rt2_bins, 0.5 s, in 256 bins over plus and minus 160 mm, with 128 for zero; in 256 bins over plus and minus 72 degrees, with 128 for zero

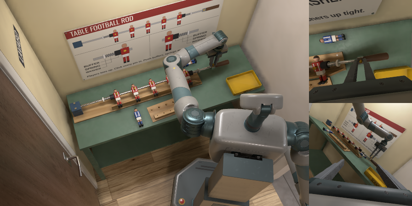R 345 -102 114, 60 79 -12, 73 -48 48, 128. L 688 128 101, 0 0 -100, 47 -89 0, 22. Base. Camera -530 317 1791, 46 8 -89, 15 -99 -1

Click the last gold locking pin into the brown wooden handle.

0 128 128 128 128 128 128 0 106 125 204 128 128 128 132 128 128 128
